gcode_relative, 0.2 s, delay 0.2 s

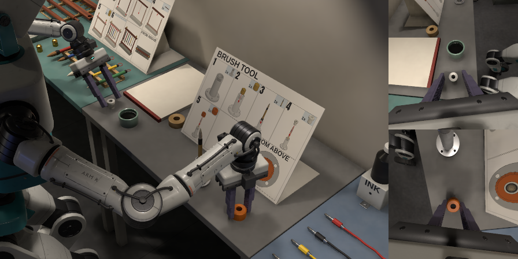R 548 -383 23, 0 0 -100, 100 2 0, 41. L 373 231 37, 26 -51 -82, -89 -46 0, 55. Camera 51 -1197 1075, 32 71 -63, 91 -41 0

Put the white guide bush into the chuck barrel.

T1 G91 G1 X0.0 Y0.0 Z0.0 A0.0 B0.0 C0.0 S30.8
T2 G91 G1 X0.0 Y0.0 Z0.0 A0.0 B0.0 C0.0 S0.2
